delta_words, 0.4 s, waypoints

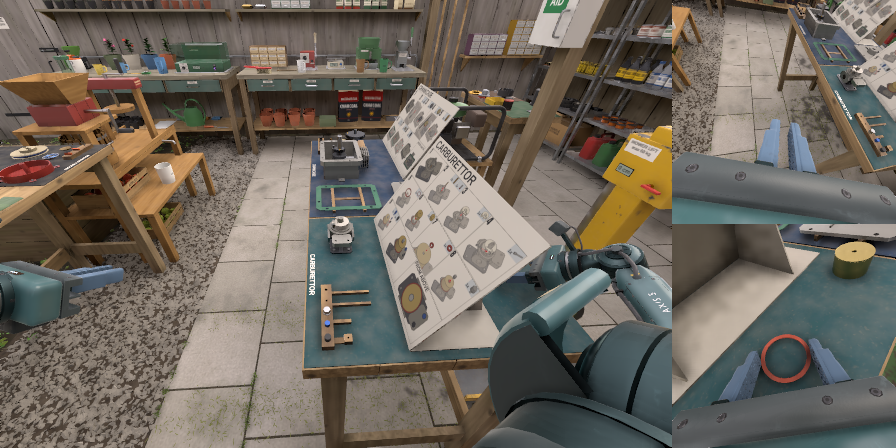R 408 496 466, -60 61 52, 65 0 76, 64. L -355 321 290, 22 57 79, 96 0 -27, 12. Base. Camera 513, 0 61 79, 100 0 0

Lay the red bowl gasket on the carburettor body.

R left 15 up 138 away 31 tipaway 3 cw 8 tipleft 3 close 3 L right 0 B500500500
